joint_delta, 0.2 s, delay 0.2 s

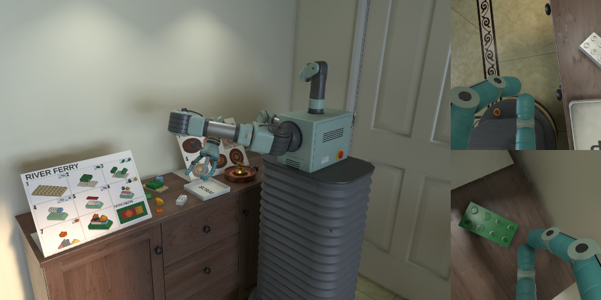R joints 64 32 -46 59 -138 85 -136, 716 -277 67, 43 30 -85, 57 -82 0, 54, tips 0 -84 146, 9 5 146, -9 5 146. L joints 108 51 -114 131 -138 138 43, 337 350 148, -17 52 -84, 95 31 0, 56, tips 0 84 146, 12 -7 147, -9 -5 147. Torso joints 331. Base. Camera -763 1183 728, 71 -63 -32, -66 -75 1

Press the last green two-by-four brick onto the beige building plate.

R483491503473510471482499t500501500i500500500m500500500 L500500500500500500500501t500500500i500501500m500500500 B500500500
